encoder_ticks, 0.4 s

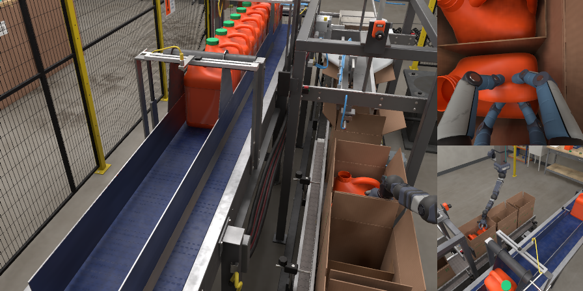R joints -115 44 32 2 -50 155, -259 569 358, -17 42 -89, 71 -58 -40, 30, tips 0 -24 144, 20 -5 143, -2 23 145, -27 9 142. Torso joints 358. Base. Camera -396 -884 1538, -32 78 -55, 93 37 -1
737,2554,2413,2071,1481,3812,30,0,-24,144,20,-5,143,-2,23,145,-27,9,142,358,0,0,2048

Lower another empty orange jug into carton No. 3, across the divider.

738,2551,2428,2068,1470,3814,16,-1,-3,132,-6,14,127,13,-5,126,-6,-14,132,351,0,0,2048
